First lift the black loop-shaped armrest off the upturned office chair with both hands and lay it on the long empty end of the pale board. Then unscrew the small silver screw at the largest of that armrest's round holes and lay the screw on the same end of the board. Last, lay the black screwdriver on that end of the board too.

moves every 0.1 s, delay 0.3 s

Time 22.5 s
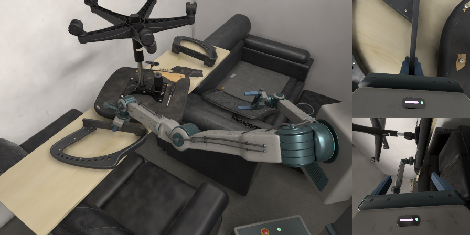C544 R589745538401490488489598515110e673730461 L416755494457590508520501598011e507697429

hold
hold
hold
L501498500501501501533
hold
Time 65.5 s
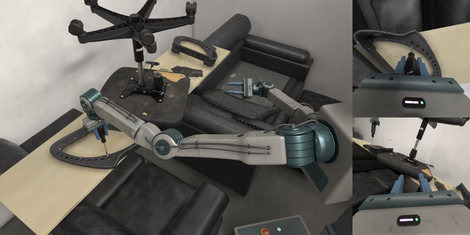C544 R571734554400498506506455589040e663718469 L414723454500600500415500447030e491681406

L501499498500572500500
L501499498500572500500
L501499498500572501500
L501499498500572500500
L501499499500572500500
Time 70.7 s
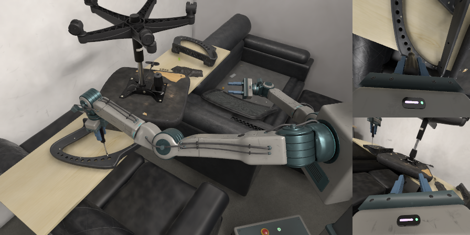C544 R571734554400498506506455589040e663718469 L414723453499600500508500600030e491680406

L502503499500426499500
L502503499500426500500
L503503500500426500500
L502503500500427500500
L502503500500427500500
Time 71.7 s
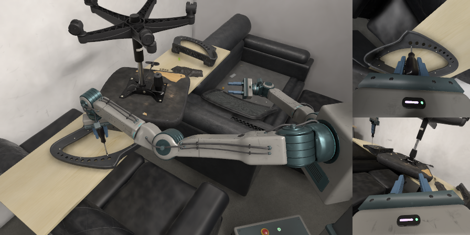C544 R571734554400498506506455589040e663718469 L414723453500600500409500459030e491681406

hold
hold
hold
L501501499
L501499499500503500500
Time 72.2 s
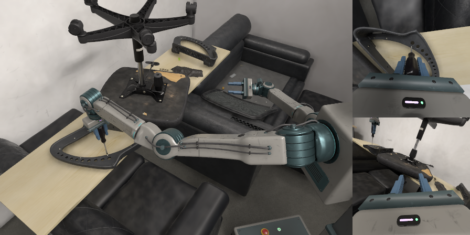C544 R571734554400498506506455589040e663718469 L414723454500600500428500431030e491680406

L501499499500522500500
L501499498500544500500
L502499498500561500500
L502499498500569500500
L502499498500572500500
L501499498500572500500
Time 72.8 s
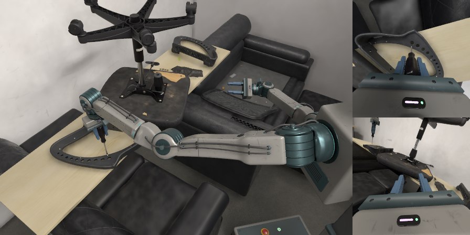C544 R571734554400498506506455589040e663719469 L414723454501600500411500455030e491680406

L501499498500572500500
L501499498500572500500
L501499498500572500500
L501499498500572500500
L501499499500572500500
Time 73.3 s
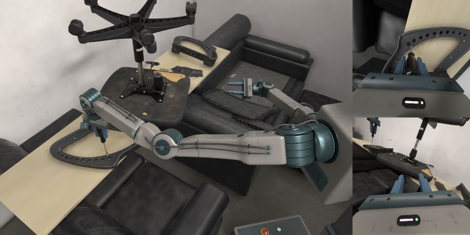C544 R571734554400498506506455589040e663719469 L414723453500600500415500553030e491680406

L501499499500572500500
L501499499500572500500
L501499499500572500500
L502499499500572501500
L502499500500572501500
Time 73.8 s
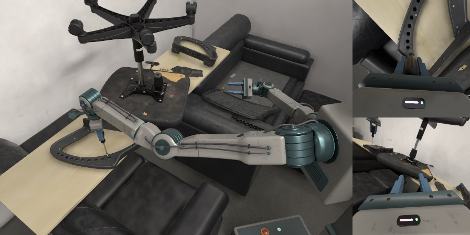C544 R571734554400498506506455589040e663719469 L414723453500600500503500600030e491680406

L502499500500573501500
L502499500499573500500
L502499500499572500500
L502499499500572500500
L502499499500572500500
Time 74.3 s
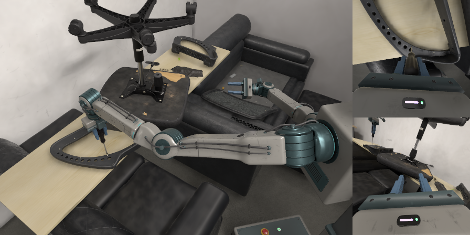C544 R571734554400498506506455589040e663719469 L414723454500600501588500548030e491680407

L502499499500572500500
L503499499500572501500
L503499499500572501500
L503499499500572500500
L503499498500572500500
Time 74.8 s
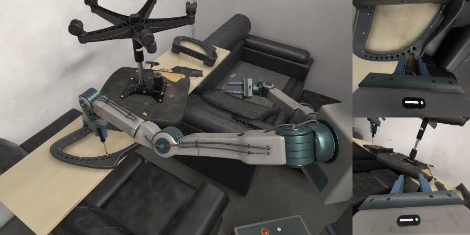C544 R571734554400498506506455589040e663719469 L414723454501600500586500449030e491680407

L503499498500572500500
L503499498500569500500
L502499498500549500500
L502499498500527500500
hold
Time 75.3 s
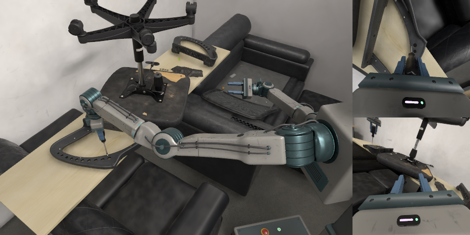C544 R571734554400498506506455589040e663719469 L414723454500600500500500400030e491680407

hold
hold
L502499499
L502500499
L502502499
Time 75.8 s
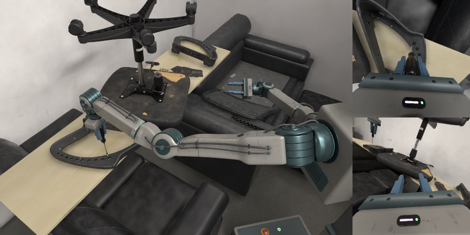C544 R571734554400498506506455589040e663719469 L414723454500600500467500406030e491680406

L502503499500489500500
L502503499500468500500
L501503499500448500500
L501503499500437500500
L500503499500432500500
L500503499500431500500
L500503499500431499500
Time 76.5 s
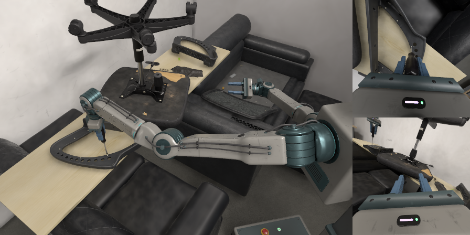C544 R571734554400498506506455589040e663718469 L414723454500600501513501401030e491680406

L501503499500431499500
L501503499500431499500
L501503499500430500500
L501503499500430500500
L501503499500431500500
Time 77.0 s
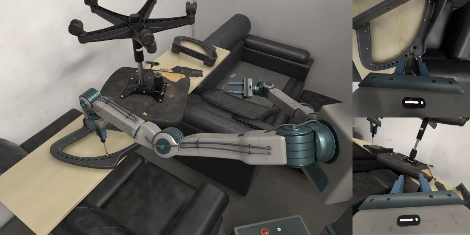C544 R571734554400498506506455589040e663718469 L414723454500600500589500455030e491680407

L501503498500431500500
L501503498500431500500
L501503498500430500500
L501503498500430500500
L501503498500431500500
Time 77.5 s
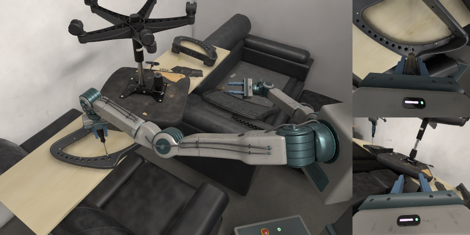C544 R571734554400498506506455589040e663718469 L414723454500600500587500550030e491680407

L501503498500431500500
L502503498500431500500
L502503498500430500500
L502503498500431500500
L502503499500431500500
